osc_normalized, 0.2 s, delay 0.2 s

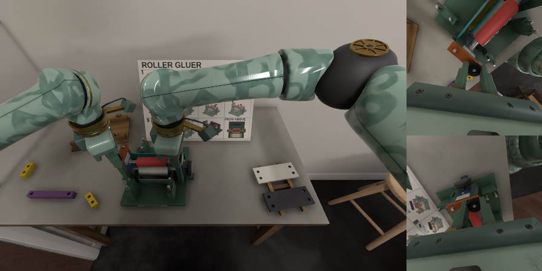R 422 70 151, 0 0 -100, -100 10 0, 24. L 423 234 152, 0 0 -100, -86 -52 0, 24. Base. Head 0 49. Camera 167 -1 535, 66 0 -75, 0 -100 0

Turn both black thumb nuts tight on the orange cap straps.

[-0.002, 0.000, -0.001, -0.001, -0.001, -0.322, 1.00, 0.000, 0.000, 0.000, 0.000, 0.001, -0.323, 1.00, 0.000, 0.000, 0.000, 0.000, 0.000]
